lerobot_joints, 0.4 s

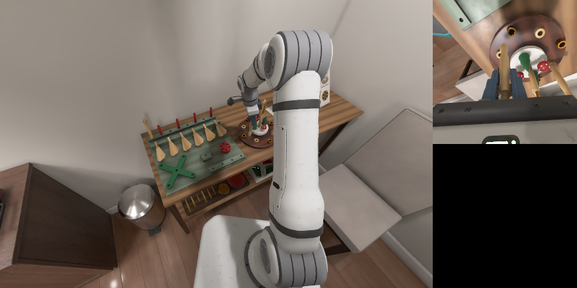R joints -11 38 96 -20 49 -77, 626 51 170, 3 -25 -97, 98 18 -2, 17. Torso joints 532. Camera -2 158 776, 61 7 -79, 12 -99 0
{"j1.pos": -10.9, "j2.pos": 37.9, "j3.pos": 95.9, "j4.pos": -19.6, "j5.pos": 48.9, "j6.pos": -76.6, "grip.pos": 16, "t1.pos": 532.4}

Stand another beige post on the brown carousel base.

{"j1.pos": -6.8, "j2.pos": 37.7, "j3.pos": 98.5, "j4.pos": -20.5, "j5.pos": 46.7, "j6.pos": -71.1, "grip.pos": 9, "t1.pos": 532.4}
